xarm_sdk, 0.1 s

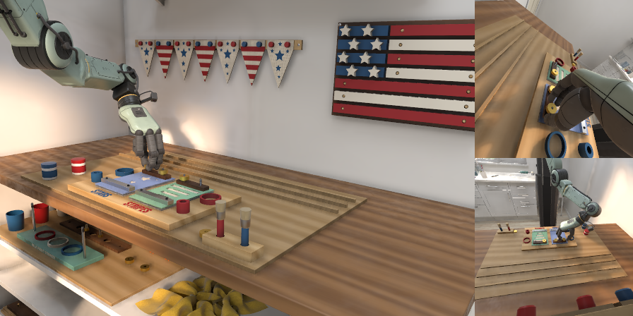R 506 328 68, 0 -3 -100, 17 -99 3, 30, tips 20 31 149, 31 80 150, 8 80 150, -13 48 79. Base. Camera 192 -825 380, 45 86 -24, 89 -45 2
arm.set_servo_cartesian([506.0, 327.6, 67.8, 178.4, 0.3, 9.7])
arm.set_gripper_position(220)
arm.move_thumb(19.7, 31.5, 149.1)
arm.move_index(30.6, 80.4, 149.8)
arm.move_middle(8.2, 80.4, 149.6)
arm.move_ring(-13.3, 48.5, 78.8)
base.move(0.0, 0.0, 0.0)

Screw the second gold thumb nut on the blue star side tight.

arm.set_servo_cartesian([505.3, 327.5, 68.6, 178.4, 0.3, 25.2])
arm.set_gripper_position(215)
arm.move_thumb(19.7, 32.4, 149.0)
arm.move_index(31.3, 80.2, 149.8)
arm.move_middle(8.2, 81.0, 149.6)
arm.move_ring(-13.3, 48.3, 79.7)
base.move(-0.2, 0.0, 0.0)
